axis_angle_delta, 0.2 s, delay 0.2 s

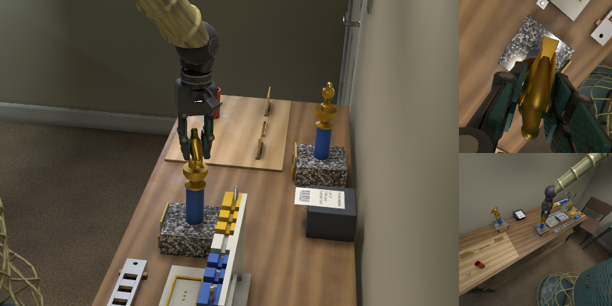R 580 -391 231, 0 -1 -100, -99 11 0, 30. Camera 192 -1682 940, 30 83 -47, 95 -32 4

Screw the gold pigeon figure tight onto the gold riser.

position: -0.1 -0.1 -0.3; rotation: -0.02 0.03 -1.00 32.7; gripper: 7.0
